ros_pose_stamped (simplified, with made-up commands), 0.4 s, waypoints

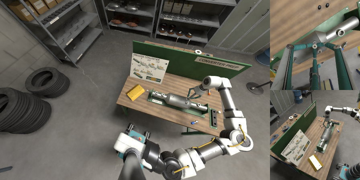R 622 -324 164, -1 1 -100, -83 -56 0, 12, tips 0 -14 199, 11 6 199, -10 5 199. Base. Camera 97 17 992, 41 19 -89, 41 -91 -1
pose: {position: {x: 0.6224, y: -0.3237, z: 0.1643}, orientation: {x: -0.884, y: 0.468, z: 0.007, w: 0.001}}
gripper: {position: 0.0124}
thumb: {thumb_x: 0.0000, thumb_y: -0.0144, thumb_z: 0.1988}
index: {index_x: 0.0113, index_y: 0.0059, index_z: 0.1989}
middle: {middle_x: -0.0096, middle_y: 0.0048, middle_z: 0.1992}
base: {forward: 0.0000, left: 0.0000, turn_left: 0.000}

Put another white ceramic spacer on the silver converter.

pose: {position: {x: 0.6221, y: -0.3239, z: 0.1382}, orientation: {x: -0.884, y: 0.468, z: 0.006, w: 0.005}}
gripper: {position: 0.0000}
thumb: {thumb_x: 0.0000, thumb_y: -0.0063, thumb_z: 0.1958}
index: {index_x: 0.0032, index_y: -0.0011, index_z: 0.1958}
middle: {middle_x: -0.0010, middle_y: -0.0023, middle_z: 0.1953}
base: {forward: 0.0000, left: -0.0009, turn_left: 0.000}
